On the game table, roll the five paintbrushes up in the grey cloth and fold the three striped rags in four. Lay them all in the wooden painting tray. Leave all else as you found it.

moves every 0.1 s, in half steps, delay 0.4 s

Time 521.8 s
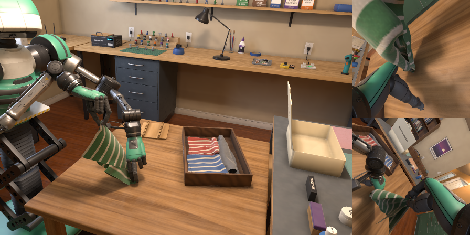C525 R442602455523592468597475499000t515539624i524552626m506553625r490543555l478542551e355608421 L468665476514598516491485599096t515512623i523402626m506394625r490460566l479461560e424609566

R499484502500502500500 L522480509499498502500i500498500
R499476502 L527476514499496504500i501492498
R501476502499504498500 L534474520497496503500i501491498
L536472525497494503500i500493498
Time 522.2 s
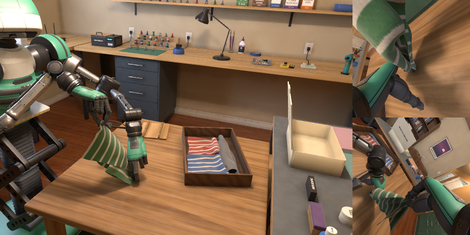C525 R442602455523592468597475499000t515539624i524552626m506553625r490543555l478542551e355607421 L470664476514598517491484598096t515512623i523404627m506394625r490460566l479461560e424608566

R501490502 L537470530496492505500
R501480504498502499500 L537468532496492505500
R505468510498504499500 L532470534496492505500
R512462516496508499500 L523472542496492505500e508486531
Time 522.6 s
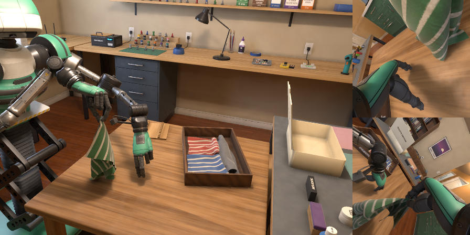C525 R442598455523592468597475497000t515539624i524552626m506553625r490543555l478542551e357606422 L475660479512598516489485598096t515512623i524398625m506394625r490460566l479461560e425606566

R513462518497508497500 L513474548497490503500
R510474515 L510474551497490503500
R505486510498504499500 L506476552497490503500
R503492505 L504476551498490501500
